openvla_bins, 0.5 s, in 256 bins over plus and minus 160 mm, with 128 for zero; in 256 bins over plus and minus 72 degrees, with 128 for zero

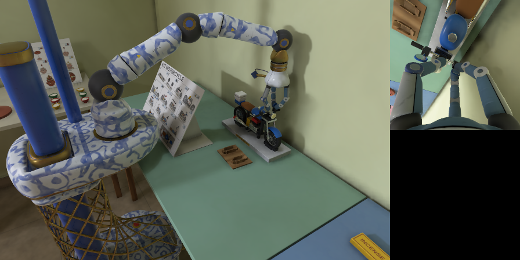R 316 -98 1037, 6 85 53, 89 -28 36, 14, tips 0 -28 146, 5 5 145, -10 5 145. Base. Camera 674, -3 -84 -54

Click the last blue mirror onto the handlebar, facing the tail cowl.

128 121 124 128 128 128 18 128 128 128 128 128 128 128 128 128 128 128 128
